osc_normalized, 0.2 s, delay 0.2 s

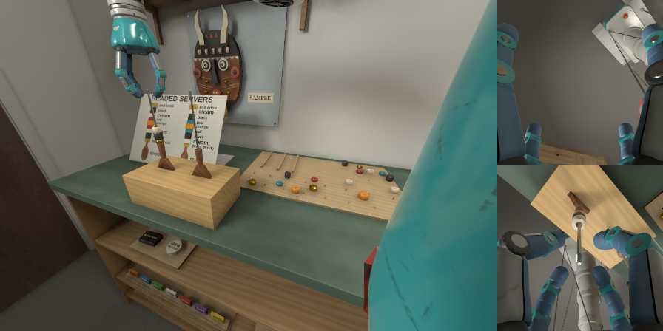R 588 -231 1087, 0 0 -100, -95 -32 0, 39, tips 0 -27 123, 26 0 123, 0 25 123, -26 0 123. L 455 161 1274, 0 0 -100, 0 -100 0, 126, tips 0 73 123, 73 0 123, 0 -73 123, -73 0 123. Base. Head -49 26. Camera 138 -69 1101, 59 -68 -44, -75 -66 0

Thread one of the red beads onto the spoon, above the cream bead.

[-0.189, -0.242, 0.052, -0.003, -0.007, -0.261, 0.14, 0.000, 0.000, 0.000, 0.000, 0.000, 0.000, 0.000, 0.000, 0.000, 0.000, 0.000, 0.000, 0.000, 0.000, 0.000, 0.000, 0.000, 0.000, -1.00, 0.000, 0.000, 0.000, 0.000, 0.000, 0.000, 0.000, 0.000, 0.000, 0.000, 0.000, 0.000, 0.000, 0.000, 0.000, 0.000, 0.000]
